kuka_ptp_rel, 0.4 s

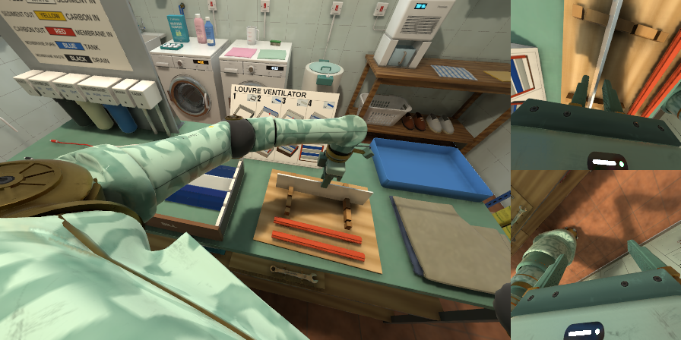R joints 70 -5 84 122 60 136 16, 258 -512 163, 0 0 -100, 0 -100 0, 110. L joints 76 11 -77 61 102 -106 13, 568 82 98, 0 0 -100, -93 -38 0, 26. Torso joints 353. Base. Head 37 49. Camera 123 46 586, 53 39 -75, 60 -80 0

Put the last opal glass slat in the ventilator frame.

L: PTP_REL {A1 -1.45, A2 -0.83, A3 -0.03, A4 -2.22, A5 -2.19, A6 2.25, A7 -2.24}
